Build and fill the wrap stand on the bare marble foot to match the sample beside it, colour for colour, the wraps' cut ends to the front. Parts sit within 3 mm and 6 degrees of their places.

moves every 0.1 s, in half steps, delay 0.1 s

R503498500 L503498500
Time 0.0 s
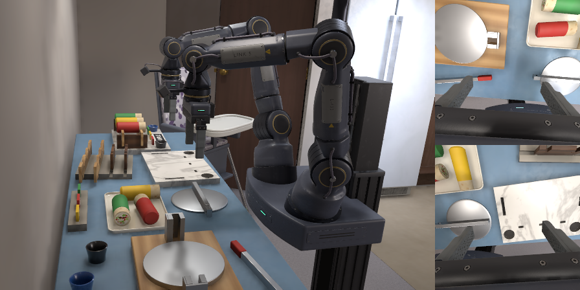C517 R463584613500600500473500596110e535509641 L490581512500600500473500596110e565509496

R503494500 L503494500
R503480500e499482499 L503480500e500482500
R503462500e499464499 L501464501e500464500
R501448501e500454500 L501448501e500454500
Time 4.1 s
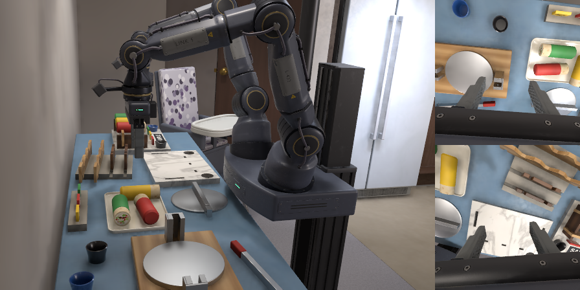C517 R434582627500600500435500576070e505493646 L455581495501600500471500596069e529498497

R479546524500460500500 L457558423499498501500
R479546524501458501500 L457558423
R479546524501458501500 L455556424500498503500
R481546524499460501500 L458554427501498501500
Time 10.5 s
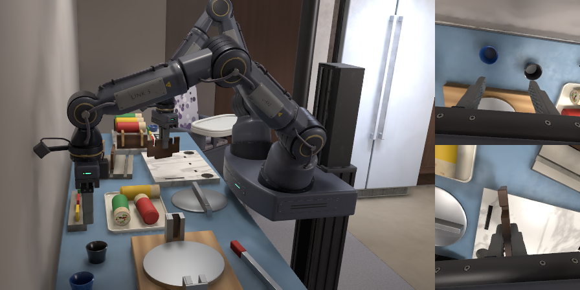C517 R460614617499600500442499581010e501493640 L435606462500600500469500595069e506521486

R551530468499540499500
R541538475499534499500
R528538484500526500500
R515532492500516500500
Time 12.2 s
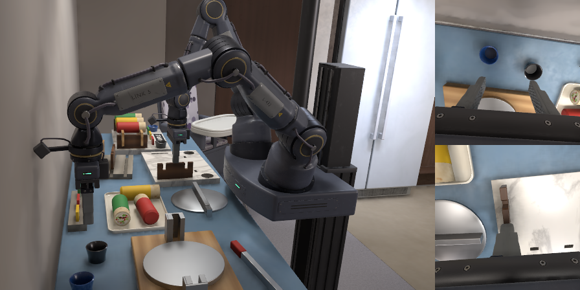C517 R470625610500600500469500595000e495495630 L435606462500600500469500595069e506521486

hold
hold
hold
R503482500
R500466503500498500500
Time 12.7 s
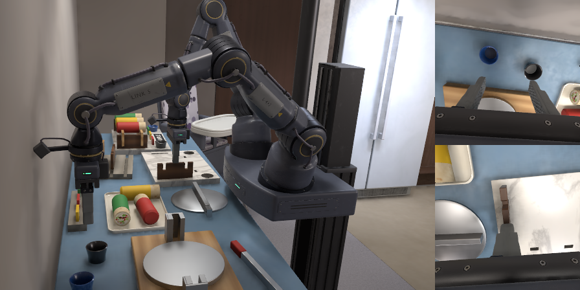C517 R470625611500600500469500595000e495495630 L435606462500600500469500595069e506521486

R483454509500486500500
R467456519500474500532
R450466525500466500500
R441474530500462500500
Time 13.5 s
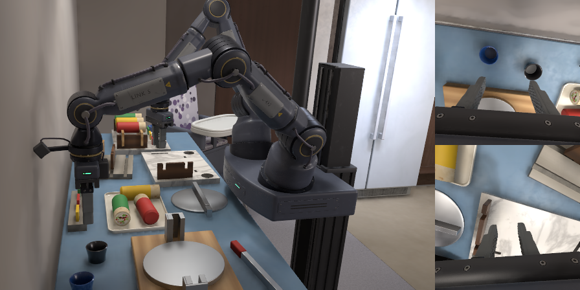C517 R452613619501600500434500575032e499494640 L435606462500600500469500595069e506521486

R436498531499458501500
R438498530500460503500
R438498533501460501500
R438498533500458500500
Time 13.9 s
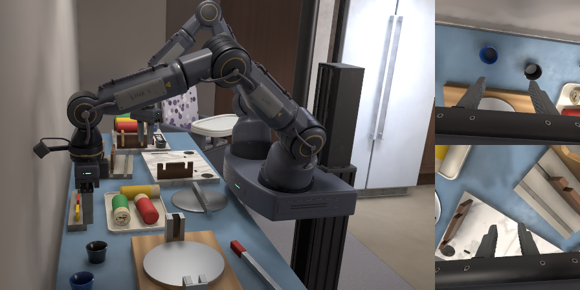C517 R439612625500600500415500552032e493498643 L435606462500600500469500595069e506521486

R436502531500458500500
R438504530499458501500
R438504530500458503500
R438506533501460501500
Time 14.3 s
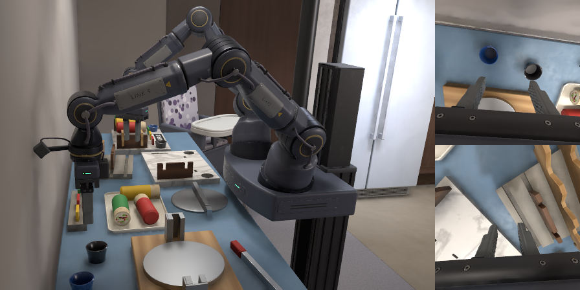C517 R426613632500600499403501525032e485503646 L435606462500600500469500595069e506521486

R438510530500460500500
R441514530500460500500
R448520528499464501500
R456526522500468503500
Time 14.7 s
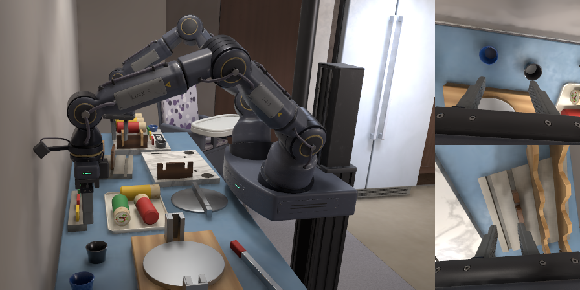C517 R413616638501600500400501496032e477511648 L435606462500600500469500595069e506521486

R472528516501478501500
R486524506501488501500
R494514503
hold
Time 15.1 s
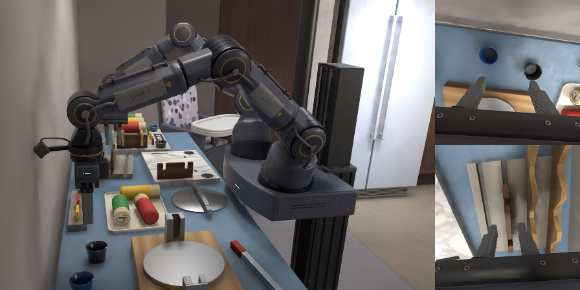C517 R407621641500600500402500483032e472518650 L435606462500600500469500595069e506521486

R503498500
hold
R503500500
R503512500
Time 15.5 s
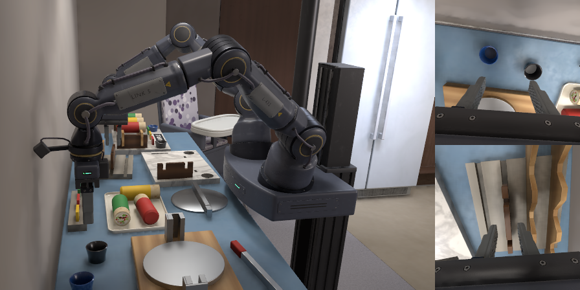C517 R407621641500600500401500483032e472518650 L435606462500600500469500595069e506521486

R503528500500502500500
R503544500
R503550500
R503544500
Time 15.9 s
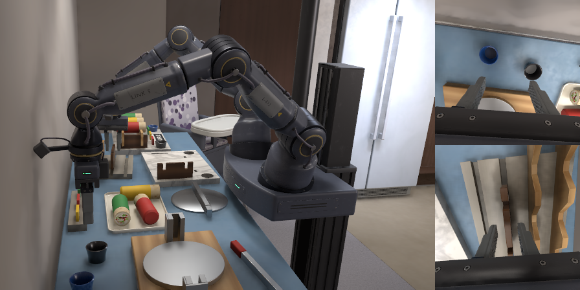C517 R407628641500600500401500484032e469521650 L435606462500600500469500595069e506521486

R503530500
R503514500
hold
hold
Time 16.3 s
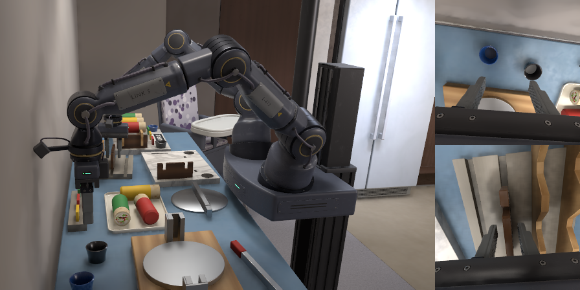C517 R407634641500600500401500484032e467524650 L435606462500600500469500595069e506521486

R503498500500500500468
hold
hold
hold
hold
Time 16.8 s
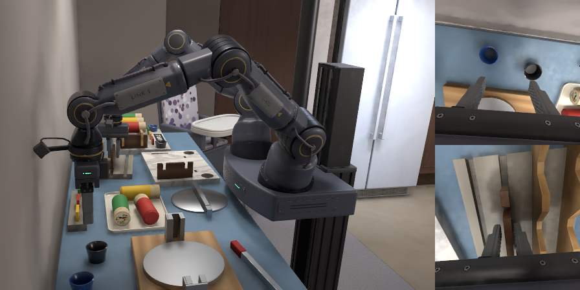C517 R408634641500600500401500484012e467524650 L435606462500600500469500595069e506521486

hold
R503496500
R501482501
R501464501500504500500
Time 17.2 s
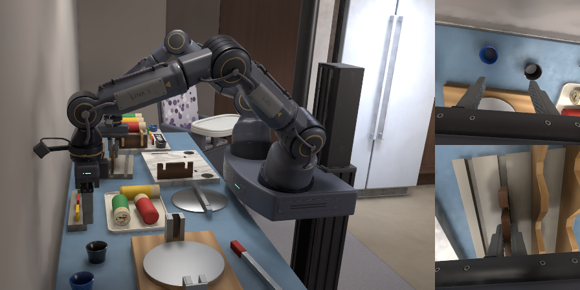C517 R407634641500600500401500483010e467524650 L435606462500600500469500595069e506521486

R507446504500516500500
R513436509500528500500
R521436519500536500500
R528446528500538500500
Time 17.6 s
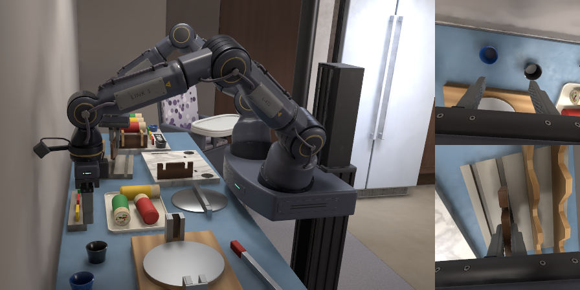C517 R409623642500600500400500497010e471518650 L435606462500600500469500595069e506521486

R537458534500540500500
R542466538500542500500
R545476543500540500500
R546482544500540500500
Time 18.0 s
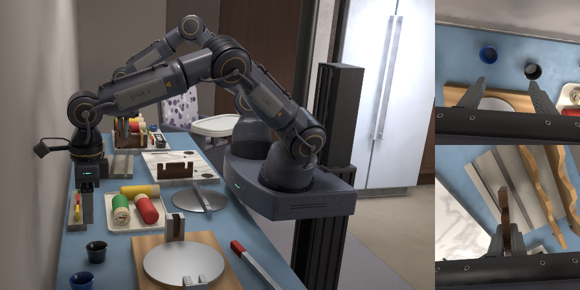C517 R416615649500600500403500526010e479510651 L435606462500600500469500595069e506521486

R549488547500540500500
R549492547500540500500
R550496546500540500500
R549498544500540500500
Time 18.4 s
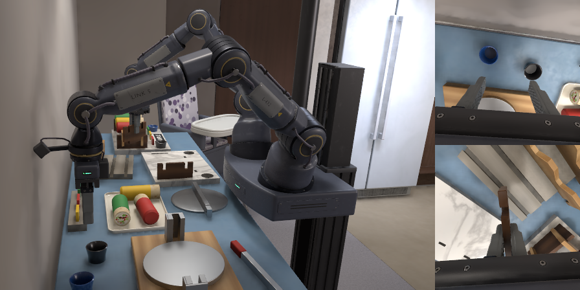C517 R426613659500600500415500553010e487505654 L435606462500600500469500595069e506521486

R547502543500540500500
R548504546499540499500
R549508547500540500500
R548510546500540500500
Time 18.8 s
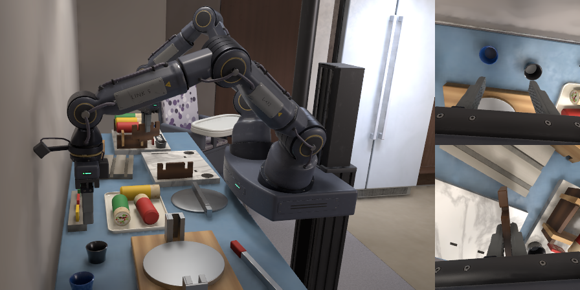C517 R436613668500600500433500575010e492503655 L435606462500600500469500595069e506521486

R547518543500540500500
R544524540500540500500
R537534534500536500500
R527538524500530500500
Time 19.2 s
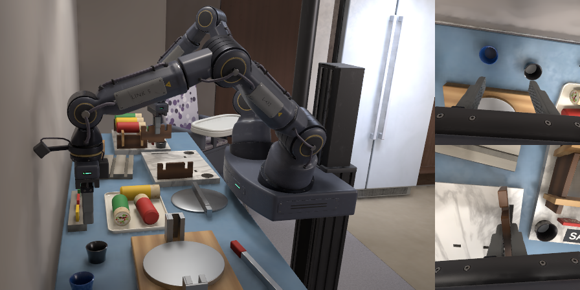C517 R445618677500600500457500590010e495502657 L435606462500600500469500595069e506521486

R515534513501520499500
R507526507
R504516501500504500500
hold
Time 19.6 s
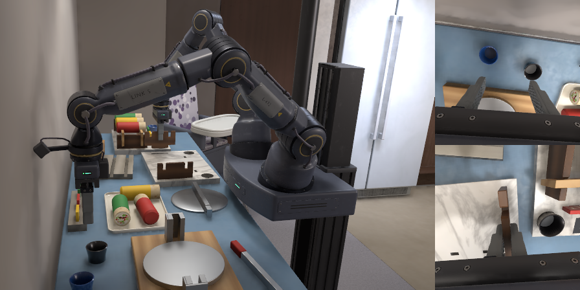C517 R447625680500600500469500595010e492504659 L435606462500600500469500595069e506521486

hold
hold
R501500499
R501504499
R503508500
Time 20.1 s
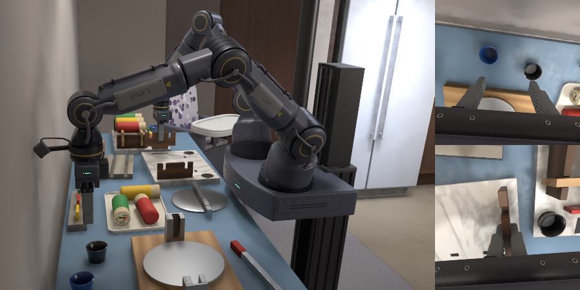C517 R447625679500600500469500595010e492505659 L435606462500600500469500595069e506521486

R503510500
R503510500
R501510499
R501510499
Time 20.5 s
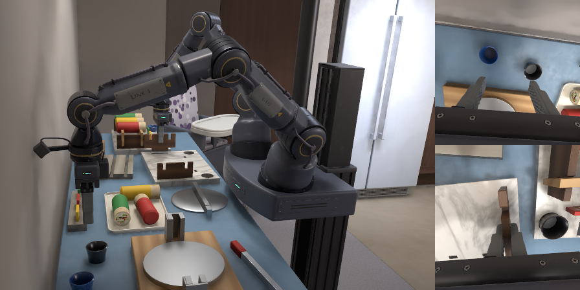C517 R447627679500600500469500595010e490506660 L435606462500600500469500595069e506521486

R503510500
R503510500
R503510500
R501510499
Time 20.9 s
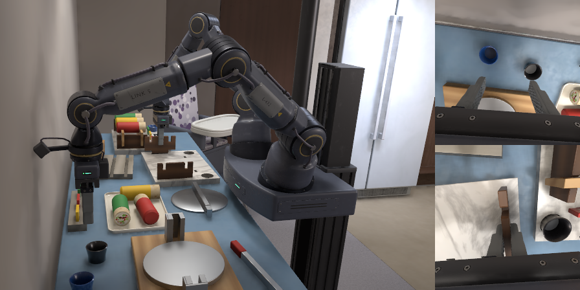C517 R448630679500600500469500595010e489507660 L435606462500600500469500595069e506521486

R500510500
R503510500
R503510500
R503508500
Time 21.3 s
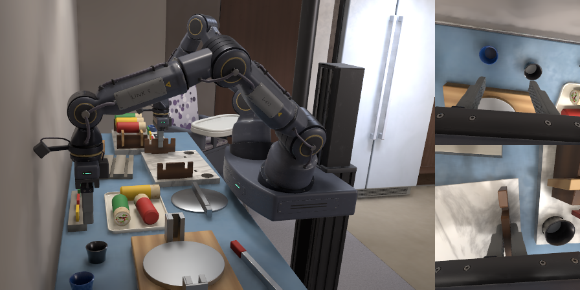C517 R447632679500600500469500595010e487509661 L435606462500600500469500595069e506521486

hold
hold
R503500500501500501519
hold
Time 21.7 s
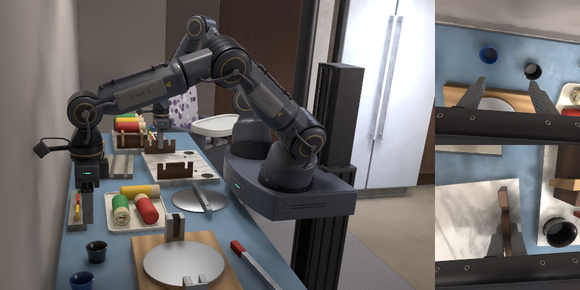C517 R447634679500600500469500595010e487509661 L435606462500600500469500595069e506521486

hold
hold
hold
hold
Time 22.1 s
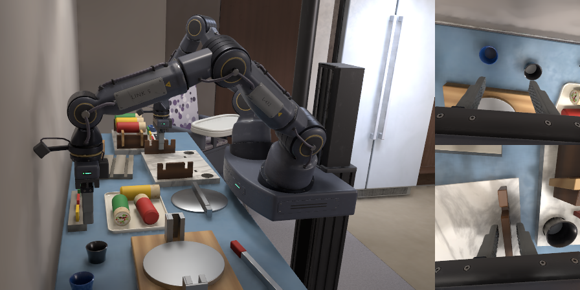C517 R448634679500600500469500595029e487509661 L435606462500600500469500595069e506521486

R500494500
R500482500
R500466500500498500500
R498448496500494500500
